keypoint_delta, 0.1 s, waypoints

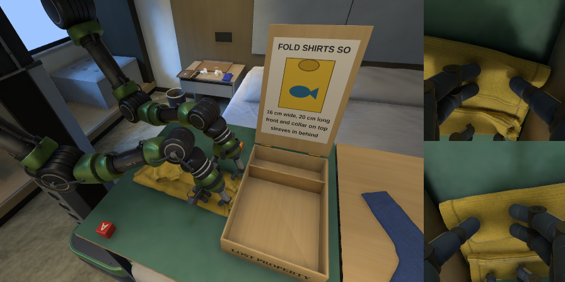R -36 574 373, 4 99 9, -87 -1 49, 30, tips 0 -24 146, 12 23 146, -12 23 146. L 8 574 470, -5 99 -10, 93 1 -36, 31, tips 0 25 145, 12 -23 147, -12 -24 146. Base. Camera 607, -5 66 75, 100 7 0

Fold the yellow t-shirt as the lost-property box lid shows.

R500510499496500504504500500t500499500i500502501m500501500 L500510498496500502504500498t500500500i500499501m500500500 B500500500
